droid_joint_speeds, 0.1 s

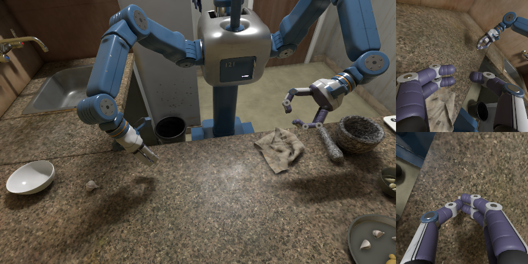R joints 144 30 71 -4 -74 -47, 585 -367 78, 1 36 -93, 86 47 19, 0, tips 0 -6 145, 12 6 146, -12 6 146. L joints 156 7 100 69 -63 8, 585 57 198, 24 -87 -43, -72 -46 52, 23, tips 0 21 129, 12 -20 130, -12 -20 130. Torso joints 575. Camera 993 -210 618, -68 0 -73, 8 99 -7

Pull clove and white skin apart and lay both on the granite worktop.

[-0.15, -0.20, -0.03, 0.82, -0.33, -0.84, 1.00, 0.000, 0.000, 0.000, 0.000, 0.000, 0.000, 0.000, 0.000, 0.000, -0.21, -0.15, -0.19, 0.23, -0.19, 0.48, 0.81, 0.000, 0.000, 0.000, 0.000, 0.000, 0.000, 0.000, 0.000, 0.000, 0.000]
